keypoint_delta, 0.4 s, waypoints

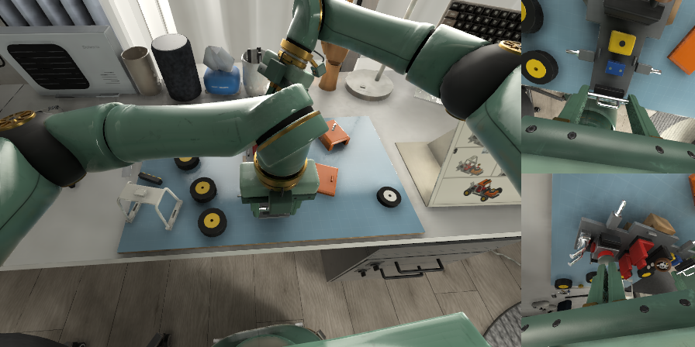R 11 352 400, -42 84 -35, 64 0 -77, 4. L 26 382 178, 0 100 0, 100 0 6, 57. Base. Head -9 56. Camera 457, 0 83 56, 100 0 0

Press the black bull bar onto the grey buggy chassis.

R500504501497499503503499496 L500506499490501501510501502 B500500500
